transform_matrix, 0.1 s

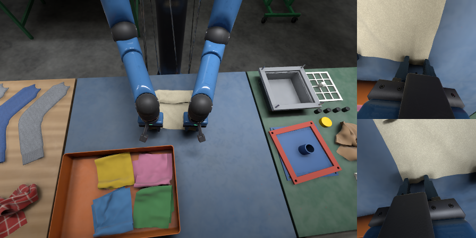R 495 -67 13, 0 0 -100, 1 100 0, 39. L 491 110 13, 0 0 -100, 1 100 0, 39. Base. Camera 738 10 704, -39 5 -92, 0 100 6
right matrix: -1.000 0.010 -0.001 0.495 0.010 1.000 -0.004 -0.067 0.001 -0.004 -1.000 0.013; gripper: 0.039
left matrix: -1.000 0.006 0.000 0.491 0.006 1.000 0.001 0.110 0.000 0.001 -1.000 0.013; gripper: 0.039
base: 0.000 0.000 0.000

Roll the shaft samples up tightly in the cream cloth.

right matrix: -1.000 0.010 -0.001 0.495 0.010 1.000 -0.004 -0.066 0.001 -0.004 -1.000 0.012; gripper: 0.038
left matrix: -1.000 0.006 -0.001 0.491 0.006 1.000 0.001 0.110 0.001 0.001 -1.000 0.010; gripper: 0.035
